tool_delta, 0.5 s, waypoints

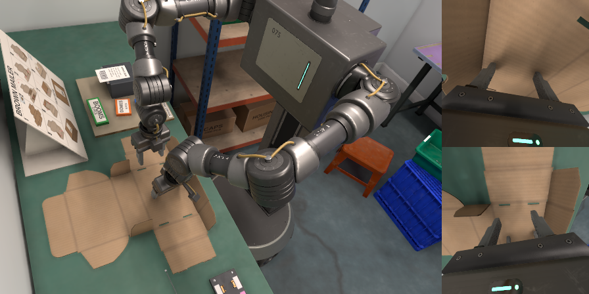R -87 898 685, 0 100 0, 80 0 60, 63. L -27 956 602, -18 95 24, -80 0 -60, 80. Camera 973, 12 76 64, 99 -16 0

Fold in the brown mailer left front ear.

R497496512500500500493 L505497516501501501501
